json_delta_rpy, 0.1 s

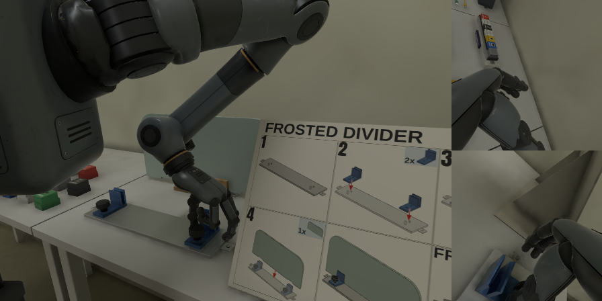R 209 -293 44, 0 0 -100, -45 -89 0, 67, tips 17 -1 123, 27 82 125, 6 82 125, -13 40 66. L 539 128 373, 54 -75 -38, -63 -66 40, 96, tips 17 13 122, 29 -106 123, 6 -107 125, -18 -107 121. Base. Camera -323 -357 363, 96 5 -28, 4 -100 -5

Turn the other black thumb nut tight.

{"right": {"position": {"x": -6.2, "y": -1.2, "z": -0.3}, "grip": 0.57, "thumb": {"thumb_x": 0.4, "thumb_y": 2.4, "thumb_z": -0.2}}, "left": {"position": {"x": 0.0, "y": -0.5, "z": 0.0}}}
